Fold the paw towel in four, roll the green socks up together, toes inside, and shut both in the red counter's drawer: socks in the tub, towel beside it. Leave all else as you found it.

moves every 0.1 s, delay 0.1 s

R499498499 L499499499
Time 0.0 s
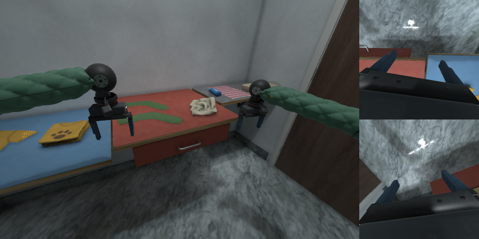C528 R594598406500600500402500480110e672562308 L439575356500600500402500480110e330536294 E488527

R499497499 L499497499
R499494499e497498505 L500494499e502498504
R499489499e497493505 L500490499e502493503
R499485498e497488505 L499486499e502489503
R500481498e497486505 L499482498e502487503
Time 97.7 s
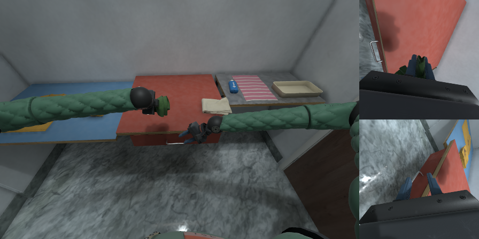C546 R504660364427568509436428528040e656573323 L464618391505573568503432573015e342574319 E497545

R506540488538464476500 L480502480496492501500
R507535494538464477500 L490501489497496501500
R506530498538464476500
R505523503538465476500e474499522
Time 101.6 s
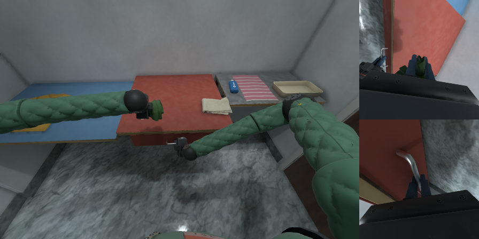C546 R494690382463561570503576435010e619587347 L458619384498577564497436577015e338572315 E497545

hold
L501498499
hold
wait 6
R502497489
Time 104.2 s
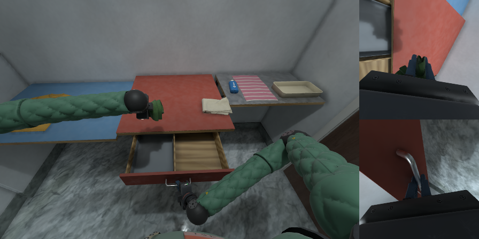C546 R496691315463561570503576436010e624619328 L458619384498577564497436577015e339573315 E497545

R503497493
hold
hold
hold
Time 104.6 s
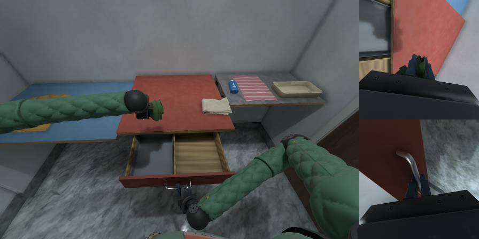C546 R497691312463561570503576435010e625622325 L458620385498577564497436577015e339573315 E497545

L502506496
L502516493499500500500
L503531488498500500500
L504542485497500500500
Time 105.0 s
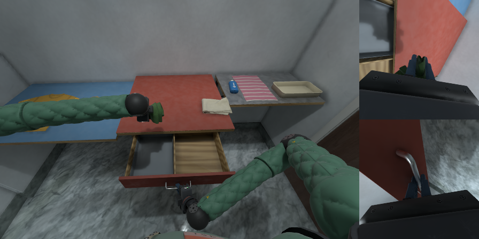C546 R496691312463561570503576435010e625622325 L458624383498577564497436577015e339574315 E497545

L504549483496500500500e504524497
L504551482496500499500e504525495
L504551482496500499500e506524496
L504552483497500500500e506525496
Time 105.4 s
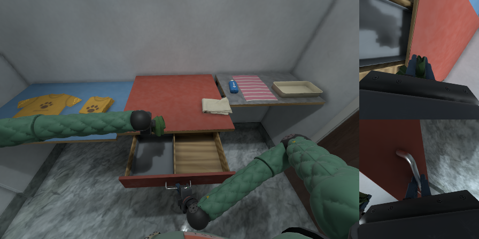C546 R496691312463561570503576435010e625622325 L459645377498580560497440580015e340584313 E497545

L503550488498500500500e507525496
L502550491e508525496
L502547495499500500500
L501546497
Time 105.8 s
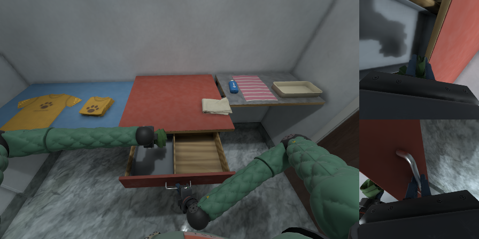C546 R496691312463561570503576435010e625622325 L460666373498582558497442582015e342594311 E497545

L501542497
L501541494e508519497
L502534490e506516497
L501527485e504514496
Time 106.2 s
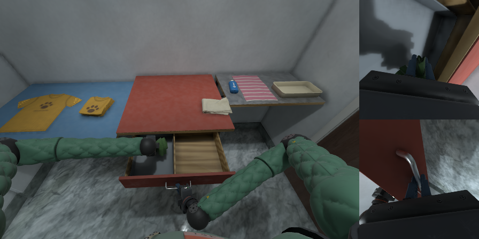C546 R496691312463561570503576435010e625622325 L460684371498582558497442582015e344603309 E497545

L502521479
L502515478
L502510479
L502506482499500500535
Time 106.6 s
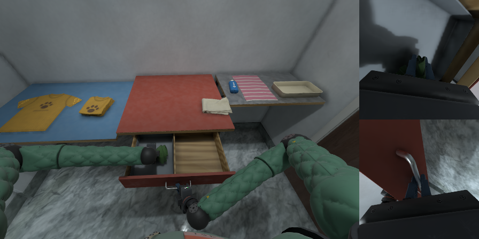C546 R496690312463561570503576435010e625622325 L460693364498582558497442582015e345608306 E497545

L502502488
hold
hold
L500500499
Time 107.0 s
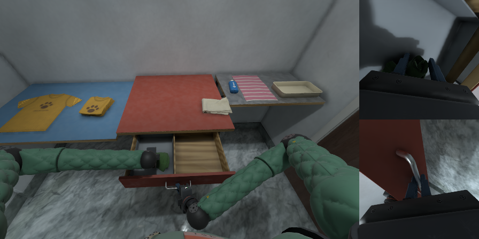C546 R496691313463561570503576435010e625622325 L461694360498582557497443582049e345610305 E497545

hold
hold
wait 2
L497493495
L494483490
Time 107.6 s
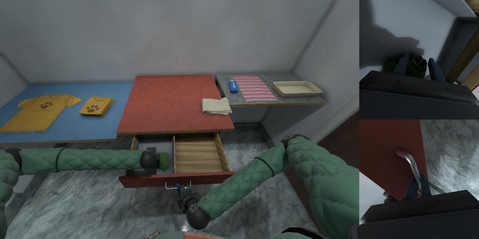C546 R496691313463561570503576435010e625622325 L460694360498582557497443582050e344610304 E497545

L491468484e486484494
L490456481e483478493
L493448485e485476496
L497444490e488476500
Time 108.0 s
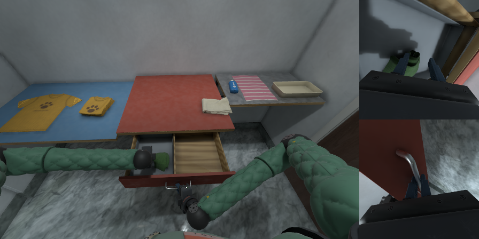C546 R497691313463561570503576435010e625622325 L456680354498582557497443582050e339604301 E497545

L500443495e492476505
L501444497500499500500e494476507
L504445501500498500500e499478511
L509451506499496499500e505482517
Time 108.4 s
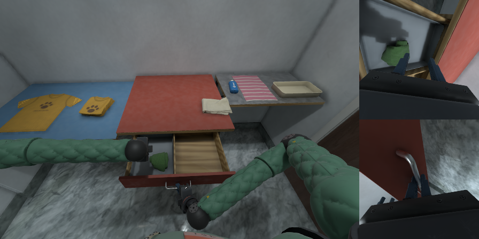C546 R497691313463561570503576435010e625622325 L456657352498582557496443582050e335594302 E497545

L519463517497492498500
L527476528496488496503
L534488535495485495500
L537493538495483495500
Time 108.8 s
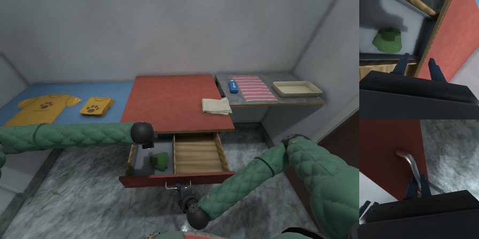C546 R497691313463561570503576435010e625622325 L464644360495585553483447583053e341590312 E497545

L538495538494483495500
L538494538495483494500e546509535
L538494539495483494500
L538495538495483495500
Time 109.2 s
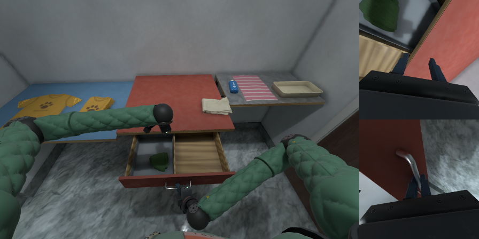C546 R496691312463561570503576435010e625622325 L479643376489590543459456580053e359595327 E497545

L538495538494483495500
L538495538495484494503
L538494538495483494500
L538495538495483494500
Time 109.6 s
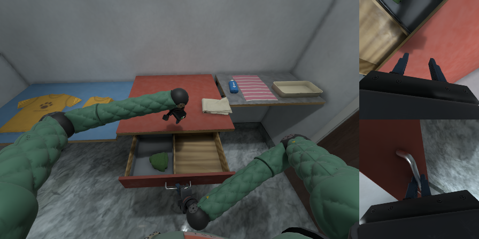C546 R496691312463561570503576435010e624622325 L494641392487594532438467571056e379599338 E497545

L539495539495483494500
L539495539495483494500e553502519
L537495537495483495500e553499517
L538494539495483495500e556498516
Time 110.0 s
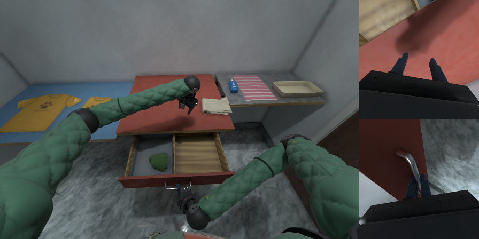C546 R496690312463561570503576435010e624622325 L510640408488597521420478556056e399601345 E497545

L538494538495483494503e557497514
L538494538496483494500
L539494539496483494500
L538495538496484494500
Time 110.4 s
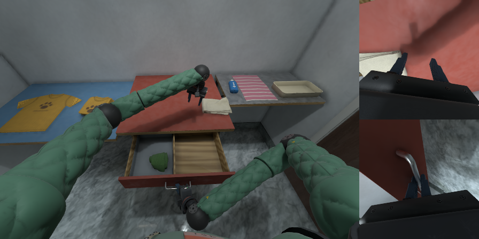C546 R496691312463561570503576435010e624623325 L526638424492599510407489535059e422600351 E497545

L537494538496484494500
L535494537496484495500
L528495529497487496500
L519496519498491497500
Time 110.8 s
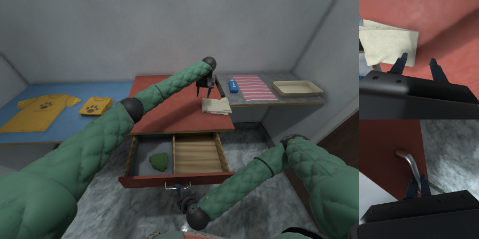C546 R495691312463561570503576435010e624623324 L542637439498600501401498514059e446594353 E497545

L507497509
hold
hold
L499498499
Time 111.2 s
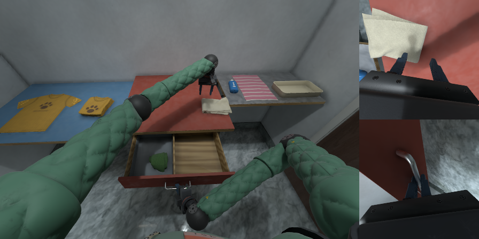C546 R495691312463561570503576435010e623623324 L545636443500600499400500509059e455591353 E497545

L500499499
L500506499
L499516499
L499531499500499499500
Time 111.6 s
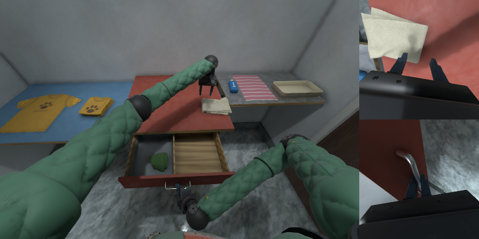C546 R495691312463561570503576435010e623623324 L545638443500600500400500509059e456591353 E497545

L499541499501499499500e513513494
L499544499e514513493
L499538499e516510494
L499530498
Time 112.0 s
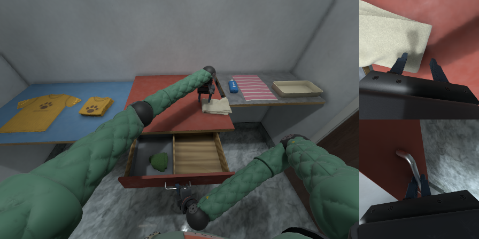C546 R495691312463561570503576435010e623623324 L545655443500600500400500508059e457597351 E497545

L499520498
L499508499
hold
L499504498500500500460
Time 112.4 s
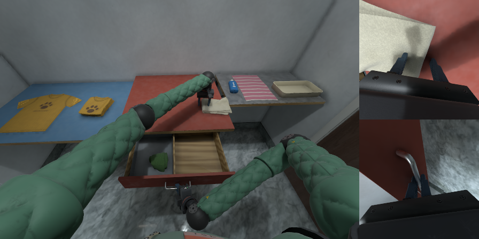C546 R495691312463561570503576435010e624622325 L545661444501600501400501508059e458600350 E497545

L499504498500500501460
L498503498500500501460
L497503499500500501460
L496504499500500501490
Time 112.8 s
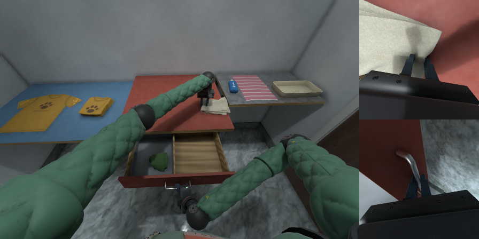C546 R495691312463561570503576435010e623622325 L546661444502600501400502508018e459600350 E497545

L496504499500500502493
L496504499500500502493
L497504499500500501491
L497504499500500501493
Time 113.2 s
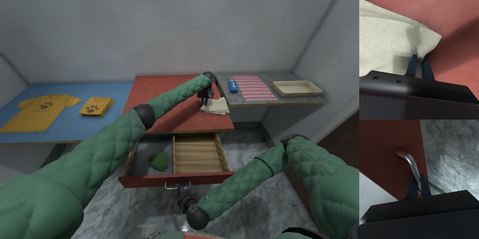C546 R495691312463561570503576435010e624622325 L546661444501600501400501509012e459600350 E497545

L496503498500499501494
L497504498500499501493
L497504499500499501494
L497503499500500501494
